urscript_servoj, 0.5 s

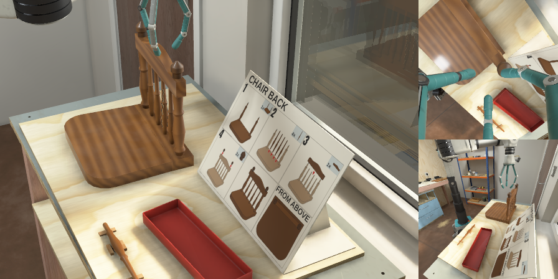R joints 62 91 -55 91 90 -97 119, 404 -691 352, 0 1 -100, -48 -88 -1, 48, tips 0 -30 200, 26 15 200, -26 15 200. Torso joints 490. Base. Camera -964 -1198 1018, 81 23 -54, 27 -96 0
servoj([1.0812, 1.5806, -0.9590, 1.5825, 1.5762, -1.6896, 2.0751])
rq_move(185)
set_thumb([0.000, -0.030, 0.200])
set_index([0.026, 0.015, 0.200])
set_middle([-0.026, 0.015, 0.200])
set_torso([0.490])
set_base([0.000, 0.000, 0.0000])

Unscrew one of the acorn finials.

servoj([1.0633, 1.5284, -0.9330, 1.4386, 1.5294, -1.6894, 2.7545])
set_thumb([0.000, -0.031, 0.200])
